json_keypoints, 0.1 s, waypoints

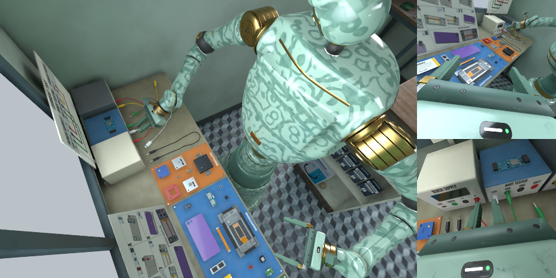R 490 -356 79, 83 -5 -55, -6 -100 0, 22. L 264 329 176, 54 -79 -29, -82 -58 3, 110. Base. Camera 536 181 961, -29 -34 -90, -84 54 7
{"right": {"points": [390.5, -350.6, 145.2, 491.5, -335.4, 78.8, 489.0, -377.5, 78.8]}, "left": {"points": [198.5, 423.9, 211.3, 210.5, 292.1, 178.3, 316.7, 366.9, 173.9]}, "base": [0.0, 0.0, 0.000]}

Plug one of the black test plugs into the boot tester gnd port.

{"right": {"points": [382.8, -294.7, 141.1, 485.4, -278.4, 76.9, 482.6, -323.5, 77.1]}, "left": {"points": [198.2, 424.3, 212.2, 210.2, 292.4, 179.1, 316.4, 367.3, 174.8]}, "base": [-0.1, 0.0, 0.000]}
